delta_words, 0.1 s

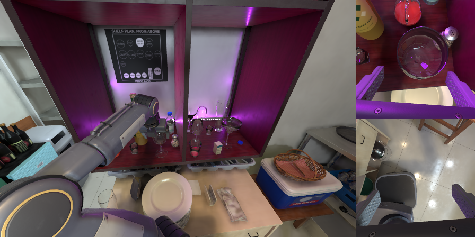R 451 335 -124, 15 99 9, 54 0 -84, 110. L -101 370 480, 3 90 44, 100 -1 -5, 95. Base. Head 58 30. Camera 840, 0 50 87, 100 0 0

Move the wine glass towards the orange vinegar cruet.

R right 0 L right 5 down 15 away 24 tipnear 1 E500500
